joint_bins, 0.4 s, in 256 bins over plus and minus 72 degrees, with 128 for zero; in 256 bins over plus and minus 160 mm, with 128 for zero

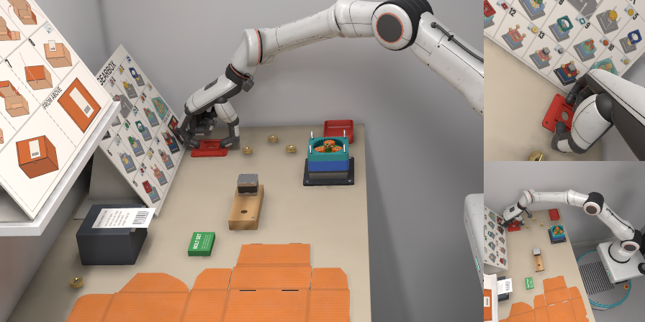R joints 35 52 59 21 47 -67, 774 -383 808, 2 0 -100, 100 -1 2, 29, tips 23 31 157, 23 102 158, 9 62 106, -14 57 94, -31 56 84. Torso joints 405. Base. Camera 423 1433 1677, 13 -89 -44, -99 -11 -9

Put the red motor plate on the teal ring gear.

128 128 128 128 128 128 41 128 130 128 129 121 127 128 128 126 128 128 126 128 128 127 128 128 128 128
